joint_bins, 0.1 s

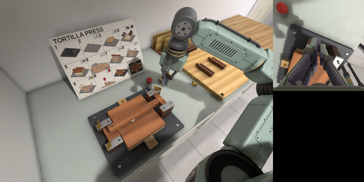R joints 65 109 -60 113 121 -107 106, 600 -22 1031, 0 0 -100, -75 -67 0, 3. Torso joints 597. Base. Camera 261 218 1444, 60 -19 -78, -26 -96 3

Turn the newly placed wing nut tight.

124 127 128 127 128 125 89 49 128 128 128 128
